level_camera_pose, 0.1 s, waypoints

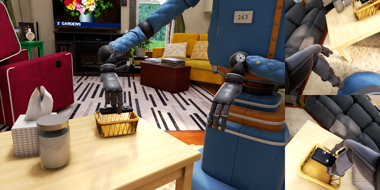R -94 275 775, 0 100 0, 28 -1 -96, 26, tips 16 16 123, 26 72 125, 6 45 63, -14 43 57. L 295 289 736, 8 99 9, 64 -12 76, 96, tips 17 13 122, 29 -106 123, 6 -107 125, -18 -107 121. Camera 368, 1 27 96, 100 -3 0
R476569444500600500528499404026t500500500i500500500m500500500r500500500 L574572434508599509564488576096t500500500i500500500m500500500r500500500

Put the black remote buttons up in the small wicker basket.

R477572444500600500528500404011t502517497i499484496
